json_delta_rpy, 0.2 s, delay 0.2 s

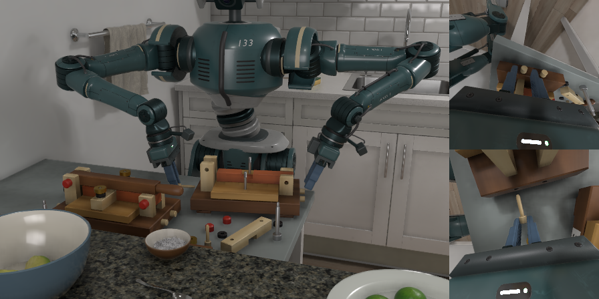R 361 -64 31, -5 26 -97, 98 19 0, 14. L 293 288 55, 7 -39 -92, 98 19 0, 28. Base. Camera 1507 474 543, -90 -31 -31, -32 95 -1

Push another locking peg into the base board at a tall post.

{"right": {"position": {"x": -0.4, "y": 1.9, "z": 0.1}, "grip": 0.00}, "left": {"position": {"x": 0.7, "y": -1.1, "z": -8.7}}}
